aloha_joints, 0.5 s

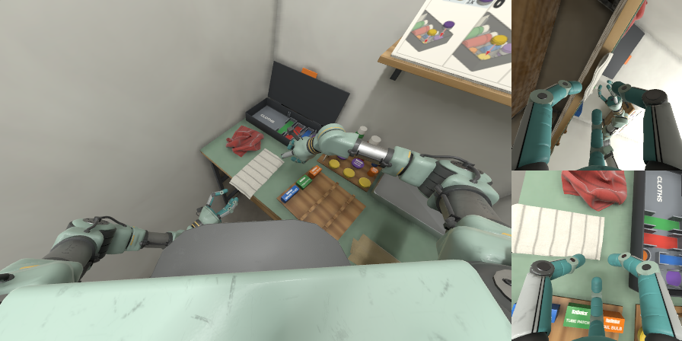R joints 54 46 -74 102 68 -60 141, 564 -171 905, 45 35 -82, 42 -89 -15, 40, tips 0 -28 146, 24 14 147, -24 14 147. L joints 36 35 -114 79 -81 -71 53, 423 86 801, 71 -70 0, 61 62 50, 52, tips 0 34 147, 30 -17 147, -30 -17 147. Torso joints 469. Base. Head -3 56. Camera 96 -4 1492, 55 -3 -83, -5 -100 0
[0.631, 0.614, -1.983, 1.383, -1.409, -1.241, 0.917, 0.37, 0.000, 0.034, 0.147, 0.030, -0.017, 0.147, -0.030, -0.017, 0.147, 0.943, 0.802, -1.288, 1.773, 1.195, -1.042, 2.464, 0.28, 0.000, -0.028, 0.146, 0.024, 0.014, 0.147, -0.024, 0.014, 0.147, 0.469, 0.000, 0.000, 0.000, -0.053, 0.979]

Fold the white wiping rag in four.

[0.658, 0.550, -1.966, 1.333, -1.389, -1.190, 0.906, 0.37, 0.000, 0.033, 0.147, 0.029, -0.017, 0.147, -0.029, -0.017, 0.147, 0.942, 0.801, -1.288, 1.773, 1.195, -1.041, 2.464, 0.28, 0.000, -0.028, 0.146, 0.025, 0.014, 0.147, -0.024, 0.014, 0.147, 0.469, 0.000, 0.000, 0.000, -0.053, 0.979]
